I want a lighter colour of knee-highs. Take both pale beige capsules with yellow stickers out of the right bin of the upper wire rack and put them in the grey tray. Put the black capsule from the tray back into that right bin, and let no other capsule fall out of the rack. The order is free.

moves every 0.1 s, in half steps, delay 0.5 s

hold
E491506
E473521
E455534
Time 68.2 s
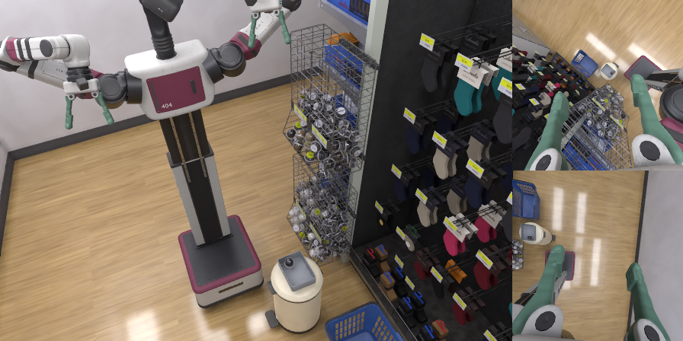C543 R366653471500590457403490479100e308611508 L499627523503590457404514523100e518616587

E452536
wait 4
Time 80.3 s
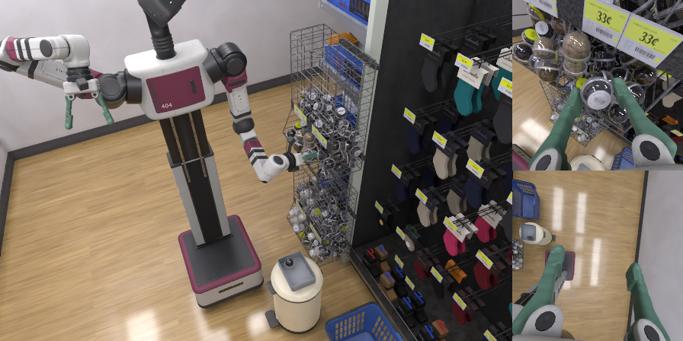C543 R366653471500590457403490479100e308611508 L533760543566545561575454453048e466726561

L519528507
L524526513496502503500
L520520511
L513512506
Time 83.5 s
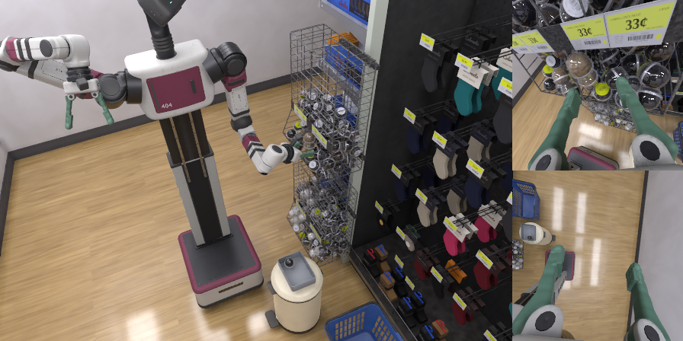C543 R366653471500590457403490479100e308611508 L529754550560544567570512430059e465726564

L499492508513502504500
L499496504506500501500
hold
hold
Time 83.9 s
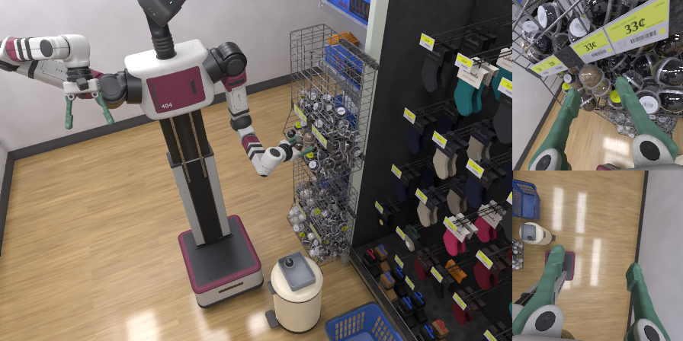C543 R366653471500590457403490479100e308611508 L529750554562530572564533431059e465726565

L506504511502500500500
L512506525
L519508532
L521510529
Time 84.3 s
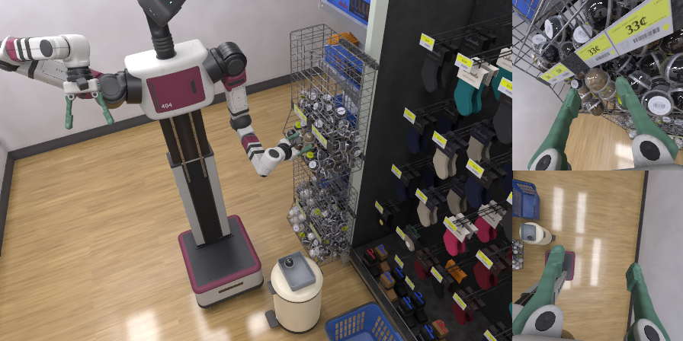C543 R366653471500590457403490479100e308611508 L529749555562526574563539433059e465726566

L518508524
L515506518
L510504513
L507502509
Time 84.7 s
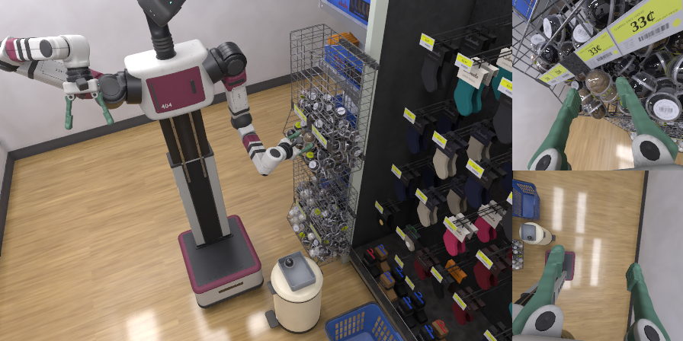C543 R366653471500590457403490479100e308611508 L531750559562525574563539433059e466725569

hold
hold
L500502502500500502486
hold
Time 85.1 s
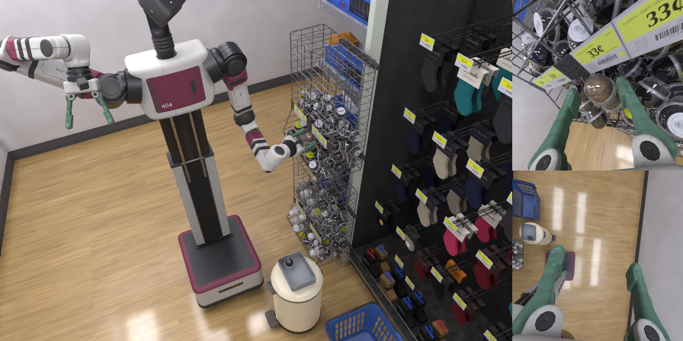C543 R366653471500590457403490479100e308611508 L534752564562525574563539433059e469725572

L502500500500500500500
hold
L500500500
hold
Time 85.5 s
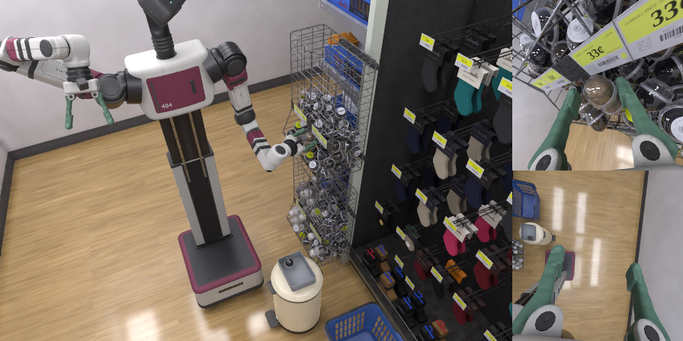C543 R366653471500590457403490479100e308611508 L535752564562526574563540433059e469725573

hold
hold
hold
hold
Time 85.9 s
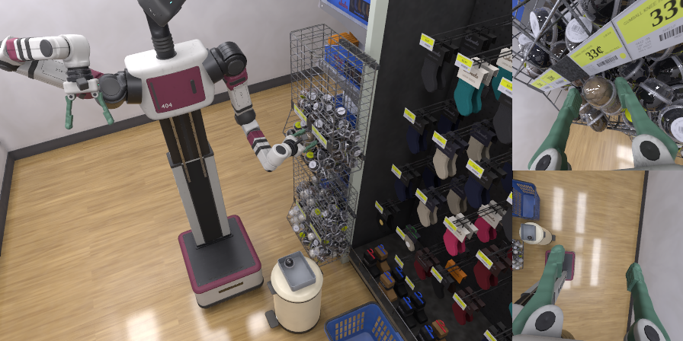C543 R366653471500590457403490479100e308611508 L535752564563526574563539433051e469725573

L499500504500500500506
hold
hold
hold
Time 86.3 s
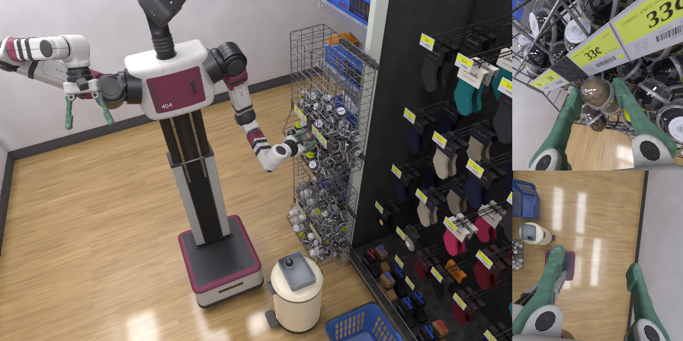C543 R366653470500590457403490479100e308611508 L535752564563526573563539433049e469725573

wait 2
L489492494
L479486483
L476482473
L475482469
L477486465498500500500
L480494460496502501500
L483512452490506503500
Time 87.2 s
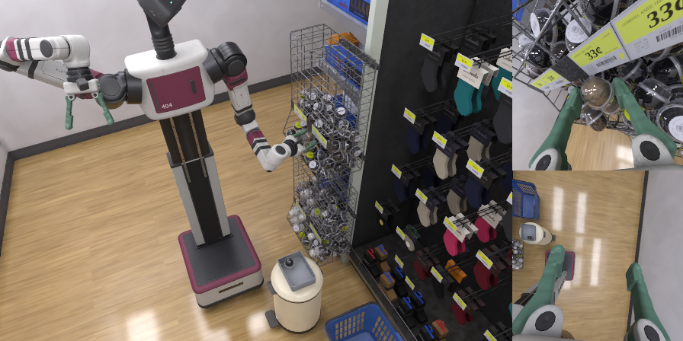C543 R366653471500590457403490479100e308611508 L534751563563526573563539433049e467725571

L488532443483510507500
L492550434477514507500
L495562426471518510500
L497568422469520511500
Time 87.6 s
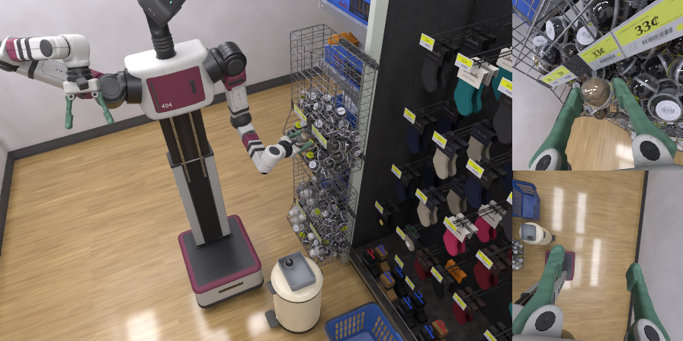C543 R366653471500590457403490479100e308612508 L528748556563527573562539432049e463726566

L497570422467518511500
L496570420467518511500
L496570420468520513500
L497570422467520511500
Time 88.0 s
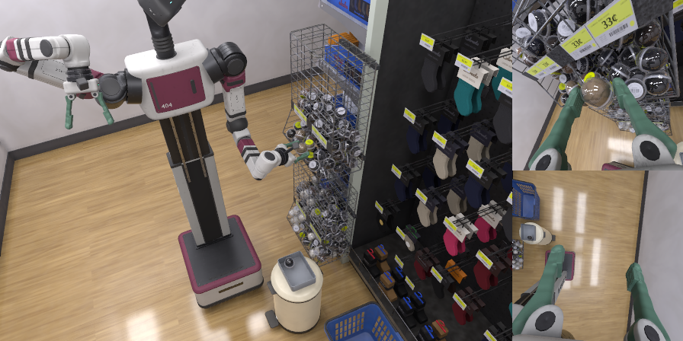C543 R366653471500590456403490479100e308611508 L526756543567539563555531422049e460726558

L497568422467520511500
L496568420467520511500
L496568420467520511500
L497568422468520513500
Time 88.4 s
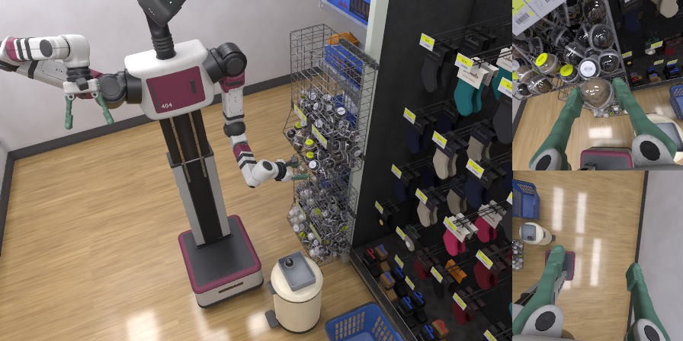C543 R366653471500590457403490479100e308611508 L525771525571557542541516410049e459726552

L497566422470518513500
L497560428471518510500
L497552438475516510500
L498540456481512507500
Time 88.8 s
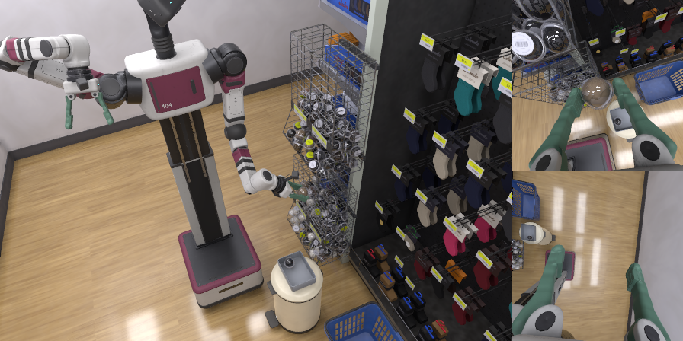C543 R366653471500590457403490479100e308611508 L524784509571568521529499404049e460725548

L498526472486508504500
L500512488
hold
hold
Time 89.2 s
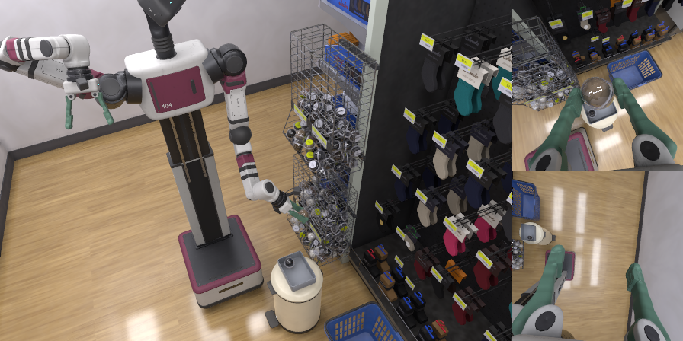C543 R366653471500590457403490479100e308611508 L523800491565575493516477404049e468723538

L500500500
hold
hold
hold
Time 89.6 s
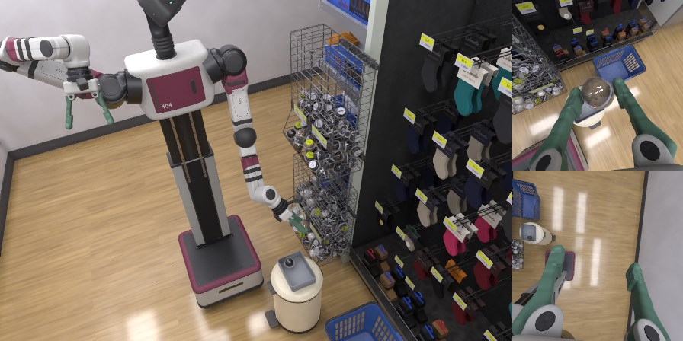C543 R366653471500590457403490479100e308611508 L522804485563576484512470405049e470722535

hold
R500504500 L500504502e498506502
R500510500 L500510500e498512502
R500516500e500518500 L500518500e498518502
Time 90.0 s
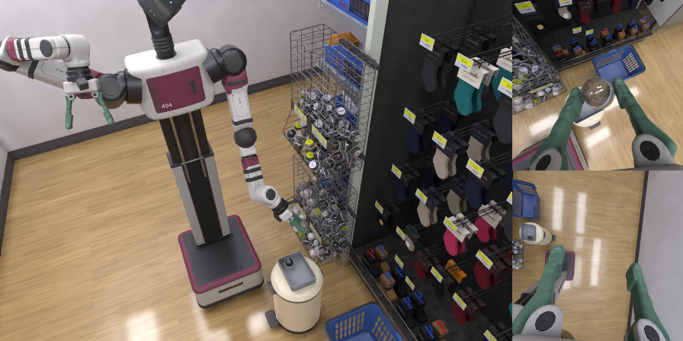C543 R366653471500590457403490479100e308611508 L523804485563576484512470405049e471722535

R500524500e500526500 L500524500e500526502
R500532500e500532500 L500532500e500532502
R500538500e500538500 L500538500e500538500
R500544500e499544496 L500544498e503538495
R500550500e497546492 L500550500e508536489
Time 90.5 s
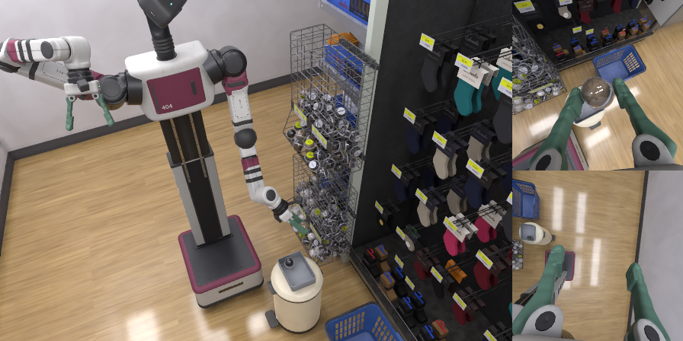C543 R366655471500590457403490479100e308614508 L523807485563576484512470405049e470724535

R500550500e497546492 L500550500e508534487
R500544500e500542498 L502544498e503538495
R500542500e500542500 L502542500500500502500e502542500
R500540502e500542500 L500542502e500542500
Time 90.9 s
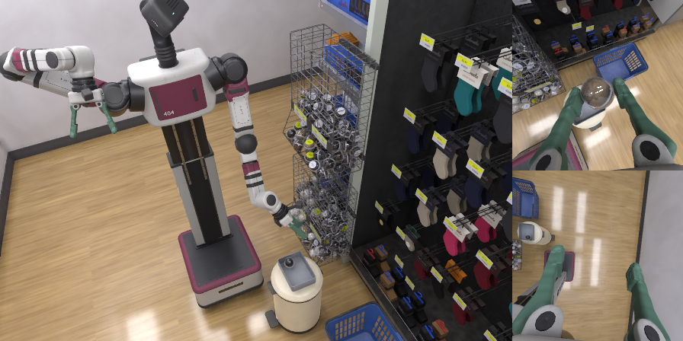C543 R366664471500590457403490479100e308622508 L522815485563576484512470405049e471732534

R500540502e500540500 L500542500e500540500
R500540500e500542500 L500542500e500542500
R500540500e500540502 L500540500e499544504
R500540500e500542500 L500540500e498542502
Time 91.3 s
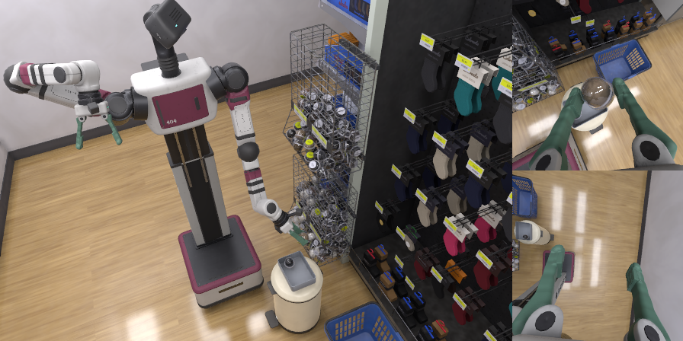C543 R366674470500590457403490479100e308632507 L523825485563576484512470405049e472740532

R500540500e500540500 L500540500e498542502
R500542500e500542500 L500542500e500540500
R500540500e500540500 L500540500e500542502
R500542500e500542498 L500542500e502540498
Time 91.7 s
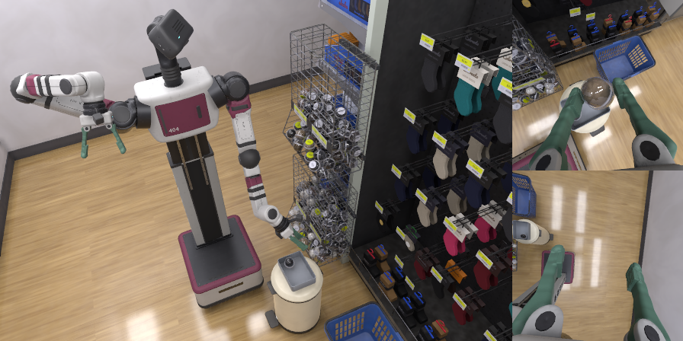C543 R366683471500590457403490479100e308641507 L523834485562577484512470405049e472750533

R500540502e500542500 L500542500e502540498
R500538502e500540502 L500540500e498542502
R500542500e500540500 L500542500e500540500
R500542500e500542500 L500540500e500542500
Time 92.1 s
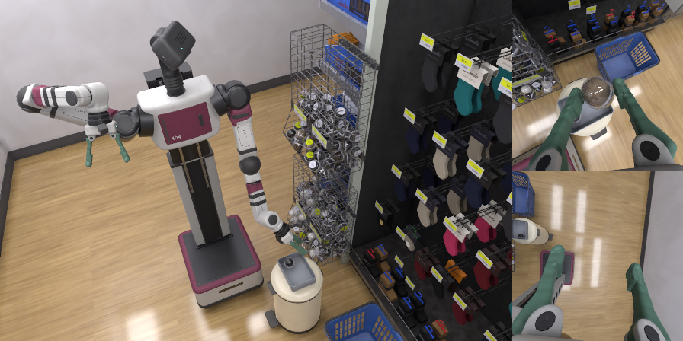C543 R366693471500590457403490479100e308650507 L523843485562576484512470405049e472759533

R500538500e500540502 L500538500e499542504
R500540500e500540500 L498542500e500540500
R500540500e500540500 L500540500e500540500
R500540500e500540500 L502540500e500540500
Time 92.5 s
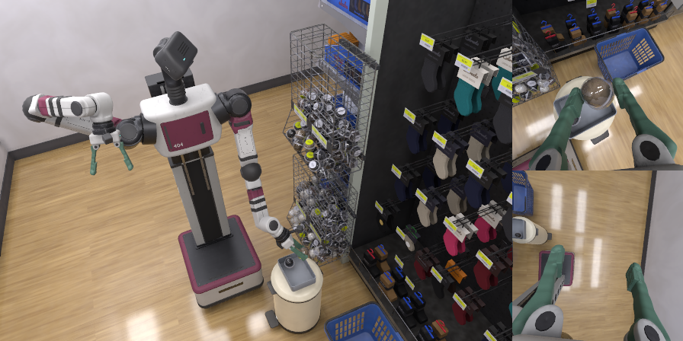C543 R366702471500590456403490479100e308659507 L523853485562576484512470405049e472768532

R500540500e500542500 L500542500e500540500
R500542500e500542500 L500540500e500542500
R500540500e500540500 L500540500e498542502
R500542500e500542500 L500542500e500540500
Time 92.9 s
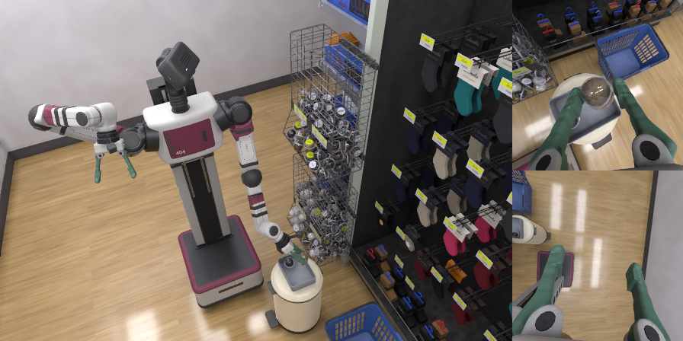C543 R366711471500590457403490479100e308668507 L523862485562576484512470405049e472777532

R500542502e500542500 L500542500e500542500
R500540502e500542500 L500540500e498542502
R500540500e500540500 L500540500e500540502
R500540500e500540500 L500540500e500540502
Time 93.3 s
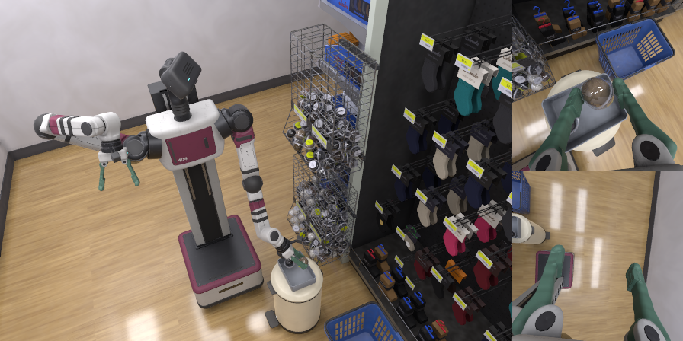C543 R366719471500590457403490479100e308675507 L523870485562577484512470405049e472784532

R500540500e500540500 L500540500e500542502
R500536500e500540502 L500538500e497542505
R500532500e501536506 L500532500e494546511
R500526500e503530510 L500526500e490544516
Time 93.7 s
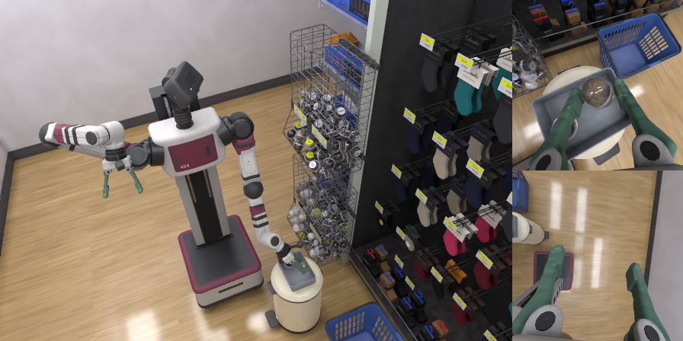C543 R366729471500590456403490479100e308686507 L523880485562577484512470405049e472795533

R500518500e501522506 L500518500e495528509
R500510500e500512500 L498510500e498512502
L498504500
hold
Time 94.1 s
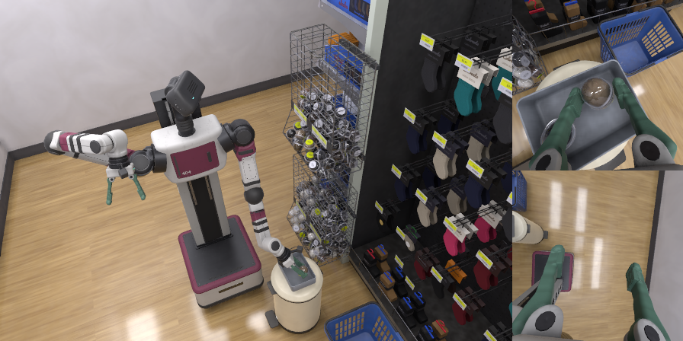C543 R366737471500590457403490479100e308695507 L523888485562577484512470405049e471805534

hold
L500500500500500500510
hold
hold
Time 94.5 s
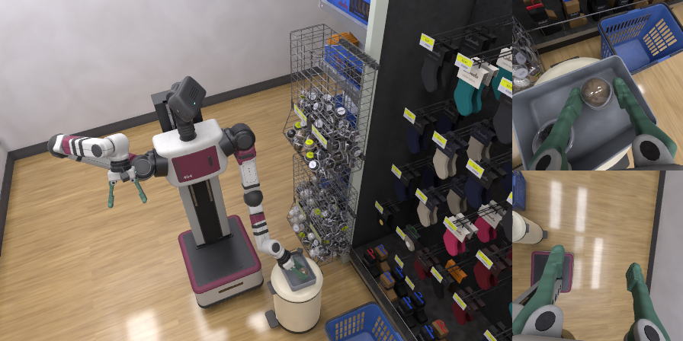C543 R366739471500590457403490479100e308698508 L522891485562576484512470405049e470809535

hold
hold
hold
hold
hold
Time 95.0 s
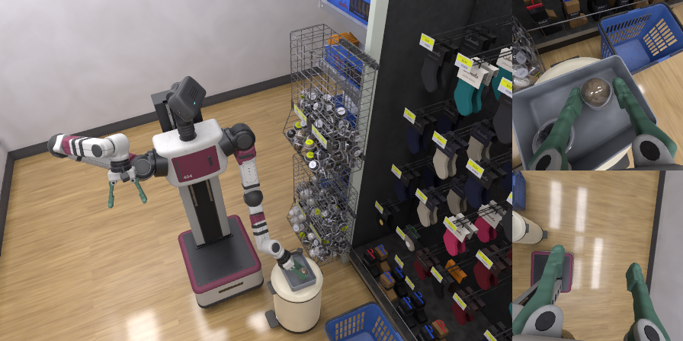C543 R366740471500590457403490479100e308698508 L522891485562576484512470405049e470809535

hold
hold
hold
hold
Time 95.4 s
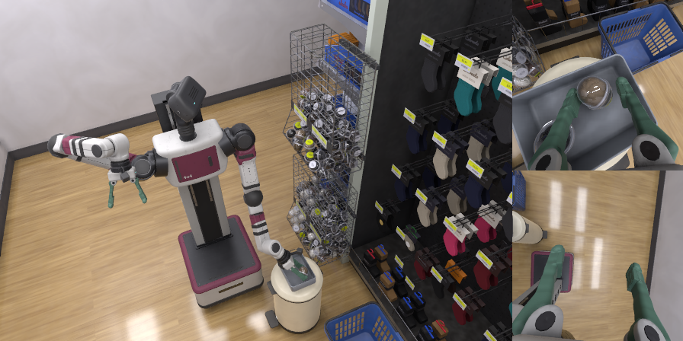C543 R366740471500590457403490479100e308698508 L522891485562577484512470405059e470809535

R500496500 L500496500e502496500
R500490500e500490498 L500490500e502488500
R500482502e500482498 L500482500e502480500
R500474502e500474500 L502474500e500474500
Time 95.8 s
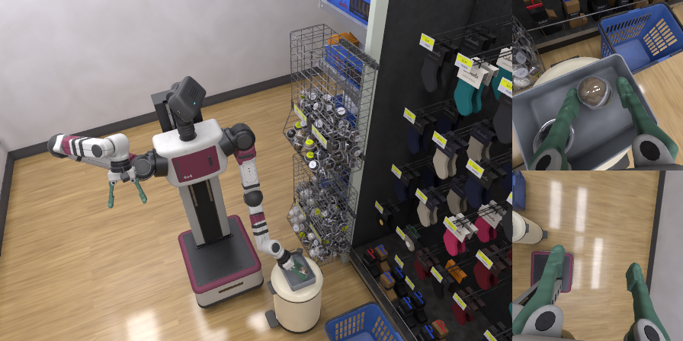C543 R366740471500590457403490479100e308698508 L522891485562577484512470405059e470809535

R500468500e500468500 L500466500e500468500
R500462500e500462500 L500462502e498462502
R500456500e500458502 L500456502e497462507
R500450500e503454508 L500448500e494464511
R500452500e503456506 L498452500e495462509
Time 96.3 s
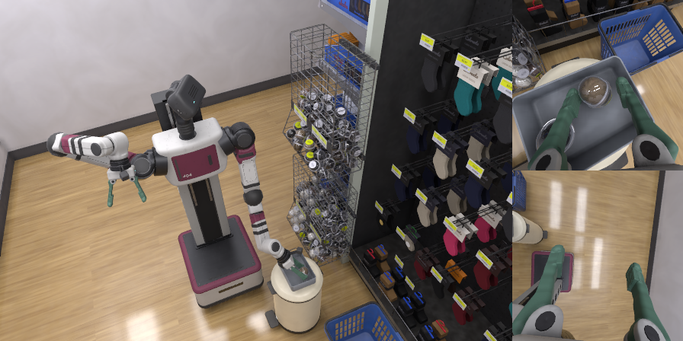C543 R366736471500590457403490479100e308694508 L522888485562577484512470405059e470805535

R500460502e500460500 L500460502e500460502
R500460500e500460500 L500460500e500460502
R500462500e500460498 L500462498e502460498
R500462500e500460498 L500462500e502460500
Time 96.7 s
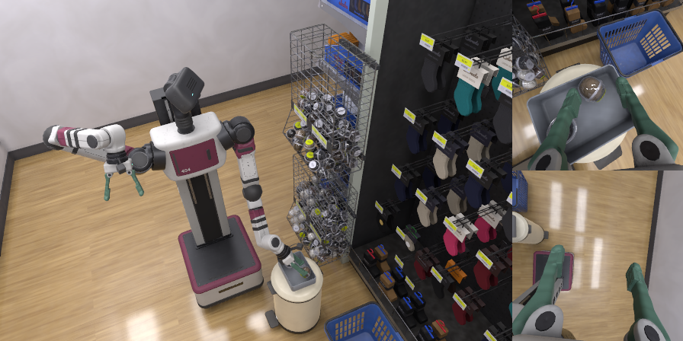C543 R366727471500590457403490479100e309685509 L523878485562577484512470405059e469797536

R500460500e500460500 L502458500e500460502
R500460500e500460500 L500460502e500460500
R500460500e500460500 L500460500e500460500
R500460500e500460500 L500460500e500460500
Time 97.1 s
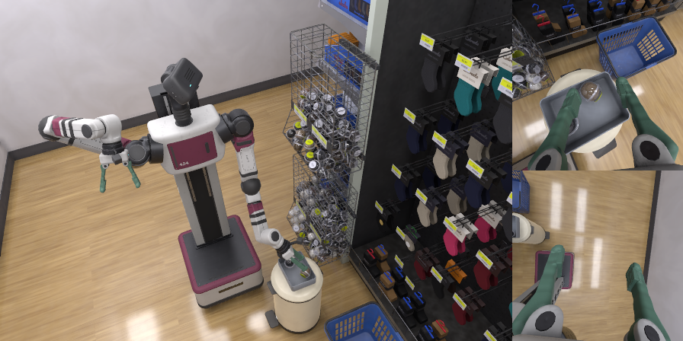C543 R366718471500590457403490479100e309676509 L522869485562577484512470405059e469788536

R500462500e500460498 L500462500e500460500
R500464500e500462498 L500462500e502460498
R500460500e500460502 L500458500e498460502
R500458500e500458502 L500460500e498460502
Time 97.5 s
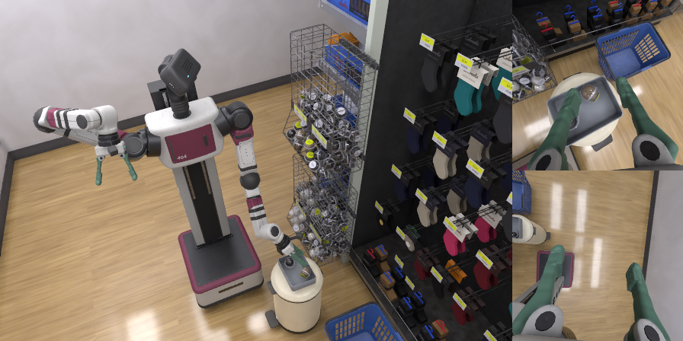C543 R366709471500590457403490479100e309667509 L523860486562577484512470405059e469779537

R500460502e500460500 L500462500e500460500
R500462500e500460498 L500460500e502460500
R500462500e500460498 L500462500e502458500
R500458500e500460500 L500460500e500460502
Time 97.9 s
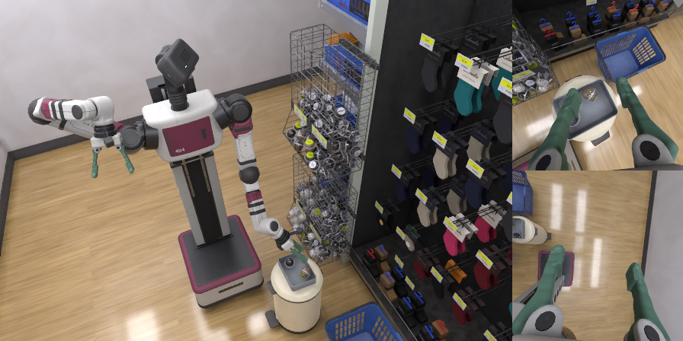C543 R366700471500590457403490479100e309658509 L523851485562576484512470405059e469770537

R500460500e500460500 L500458500e500462502
R500462500e500460498 L500462502e500460500
R500460500e500460500 L500460500e500460500
R500462500e500460500 L500460500e500460500
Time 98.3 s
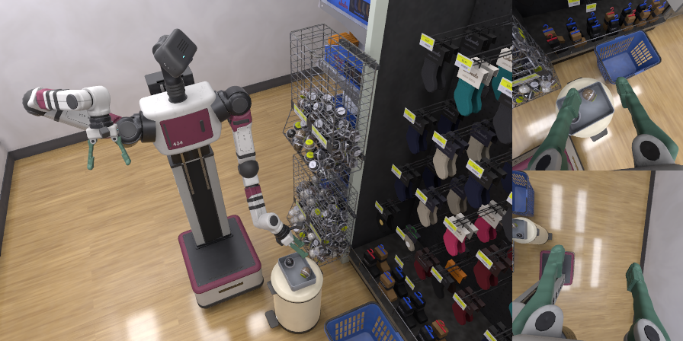C543 R366691471500590457403490479100e309649509 L523842485562577484512470405059e469762537

R500462500e500460500 L500462500e500460500
R500460500e500460500 L500460500e500460500
R500458500e500460500 L500460500e500460500
R500462502e500460500 L500462500e502460500
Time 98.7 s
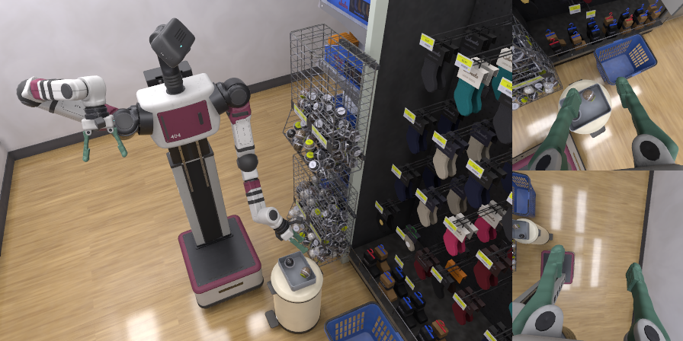C543 R366683471500590457403490479100e309641509 L523834486562577484512470405059e469753537

R500462502e500460500 L500460500e500460500
R500460500e500460500 L500460500e500460500
R500458500e500460500 L500460500e500460500
R500460500e500460500 L500460500e500460500
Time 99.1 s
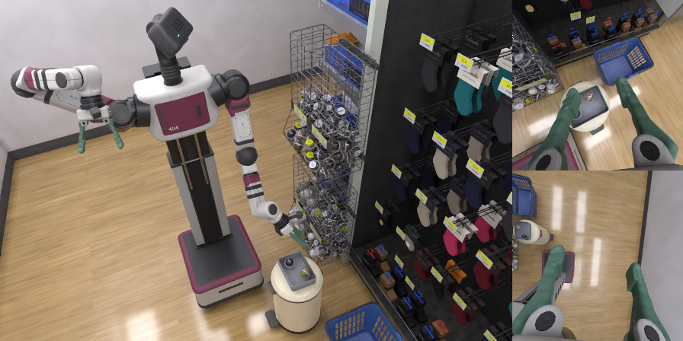C543 R366674471500590457403490479100e309632509 L523825485562577484512470405059e469744537

R500460500e500460500 L500460500e500460500
R500462500e500460498 L500462500e502460498
R500468500e499464494 L500468500e505456493
R500476500e496468488 L500474500e510456486
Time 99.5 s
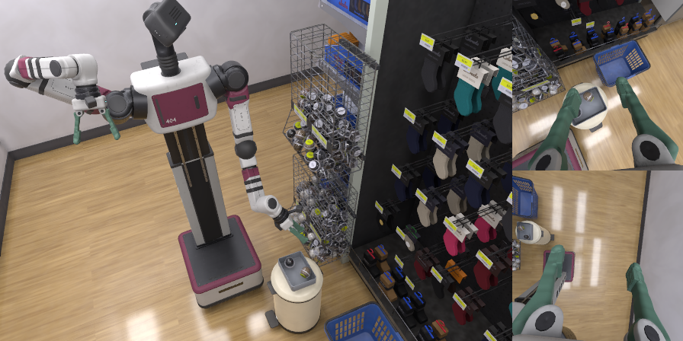C543 R366665471500590457403490479100e309623509 L522816485562577484512470405059e469735537

R500482500e497478492 L500482500e507470493
R500488498e500488500 L500490500e502488500
L500496500e500498502
hold
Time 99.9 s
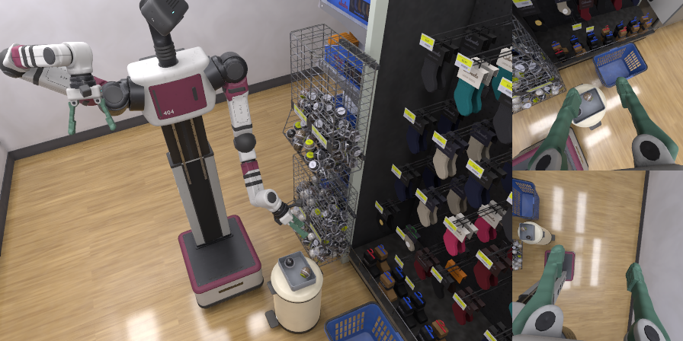C543 R366656471500590457403490479100e308615509 L522808485562576484512470405059e470726536

hold
L501486506494492499500
L502470512490480499500
L502456524484470500500
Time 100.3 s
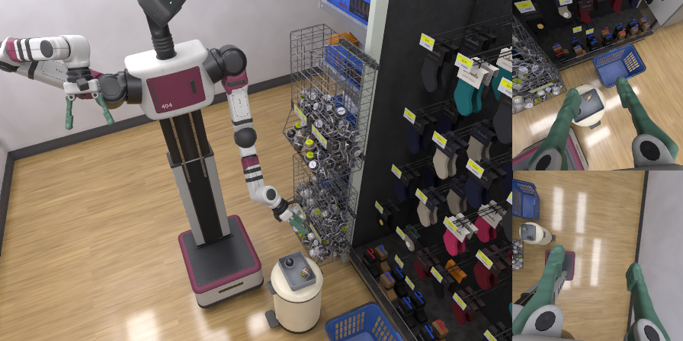C543 R366653471500590457403490479100e308612508 L522804485562576484512470405059e470722535

L503444534480462499500
L503434546478454499500
R500500502 L502430554476450502500
L503428564476446502500
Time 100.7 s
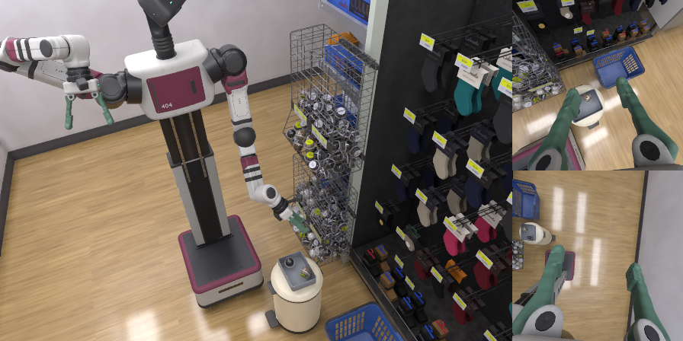C543 R366653470500590457403490479100e308612508 L523802486563576485516467407059e470723536

L503428572478444501500
L504430580478444501500
L503432587480446503500
L503436590482446503500
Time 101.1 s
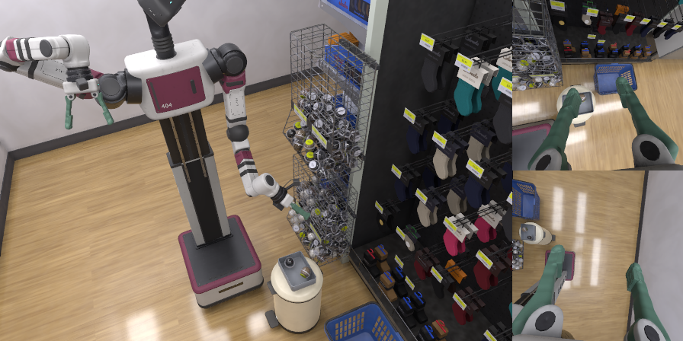C543 R366653471500590457403490479100e308612508 L523788496566575493547452425059e460725549

L506440594484448502500
L506444598488450502500
L507450600490452501500
L511456603492454499500
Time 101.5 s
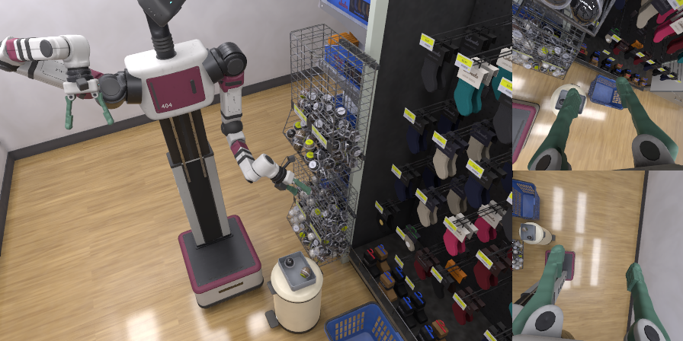C543 R366653471500590457403490479100e308611508 L523772513564577507572444459059e455726559

L513462603494456499500
L516472597498462500500
L517482586500468500500
L513490563500478498500
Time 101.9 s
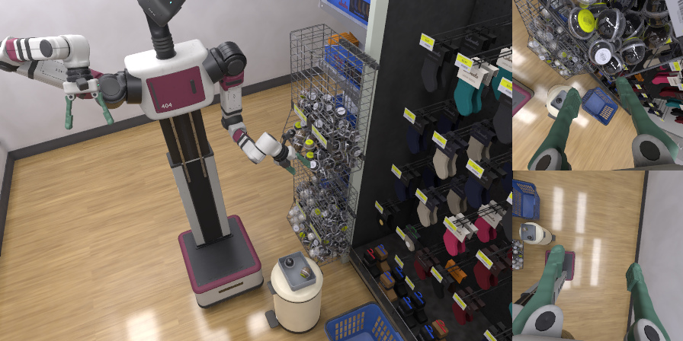C543 R366653471500590457403490479100e308612508 L524761531558580518582443490059e456725567

L510496539502486498500
L505498519502492500500
L503498506
hold
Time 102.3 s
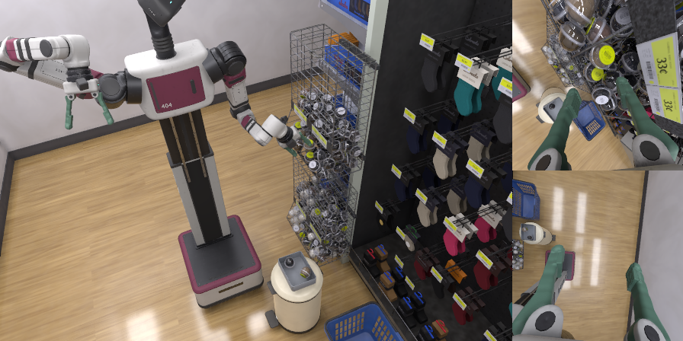C543 R366653471500590457403490479100e308612508 L527754555549581532580444519059e467721586

L500500500
hold
hold
L511514506
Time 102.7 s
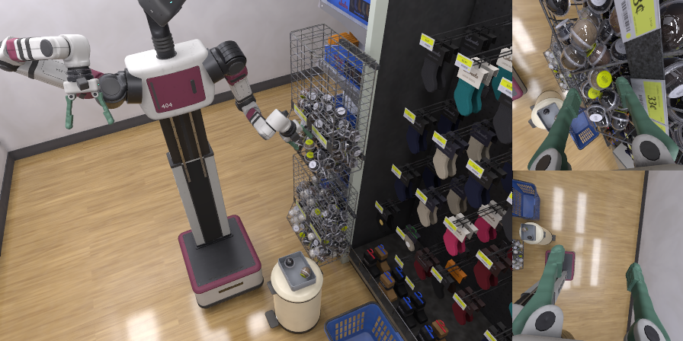C543 R366653471500590457403490479100e308612508 L529754560547581535579443525059e470719591

L520526511500498500500
L522530513
L520532515
L518528513
L512522510
